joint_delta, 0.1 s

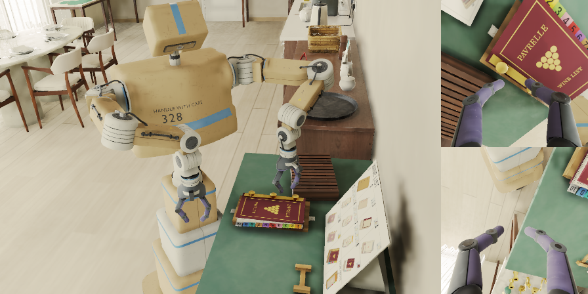R joints 96 7 -111 103 -69 1 118, 331 -102 136, 0 0 -100, 39 92 0, 36, tips 0 -27 146, 0 26 147. L joints 96 42 -122 120 -63 -10 -106, 307 291 104, 0 0 -100, 0 -100 0, 36, tips 0 26 146, 0 -26 147. Torso joints 583. Base. Camera 1366 -468 1007, -79 37 -48, 45 89 -6

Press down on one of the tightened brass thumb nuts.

Rt500499500i500501500 L486529511445502516595499t500500500i500500500 B500500500
